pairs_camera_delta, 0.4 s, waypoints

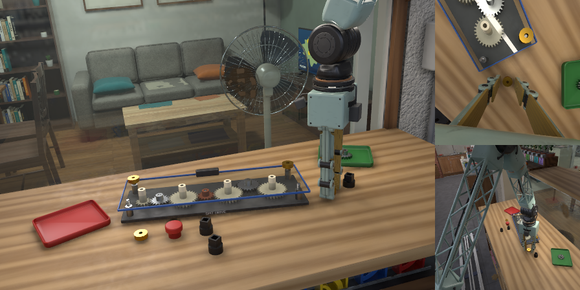R 275 95 986, 8 93 36, 51 -35 79, 44. Base. Camera 495, -7 -93 -36

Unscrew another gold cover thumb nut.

position x=-5 y=-47 z=-17 rotation rx=+0.5 ry=+4.3 rz=+1.9 | base forward=+0 left=+0 turn_left=+0.0
